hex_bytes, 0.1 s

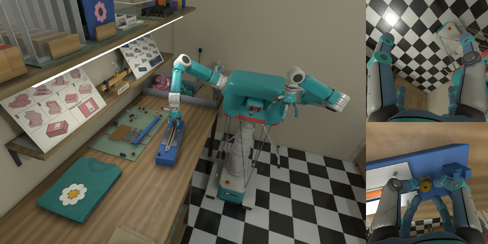R -21 853 1173, 3 99 15, 90 -9 42, 33, tips 0 -23 123, 24 0 123, 0 23 123, -23 0 123. L 558 609 966, 0 100 -1, -95 0 31, 126, tips 0 73 123, 73 0 123, 0 -73 123, -73 0 123. Base. Camera 1773, 2 58 81, 100 -4 0

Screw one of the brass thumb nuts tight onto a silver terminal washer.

7FE80180480F809552BBC800800800800800800800800800800800800800800800800800800000800800800800800800800800800800800800800800800
